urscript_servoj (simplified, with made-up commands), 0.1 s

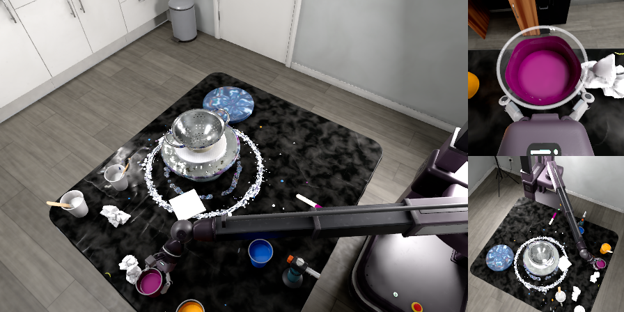R joints 51 284 288 49 -58 115, 875 -818 32, 83 0 -56, -1 -100 -1, 70. Torso joints 402. Camera 960 -447 1058, -50 -35 -79, -58 82 0
servoj([0.8896, 0.284, 0.288, 0.8548, -1.0180, 2.0065])
rq_move(1)
set_torso([0.402])

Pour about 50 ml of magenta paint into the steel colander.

servoj([0.8859, 0.286, 0.290, 0.8539, -1.0146, 2.0091])
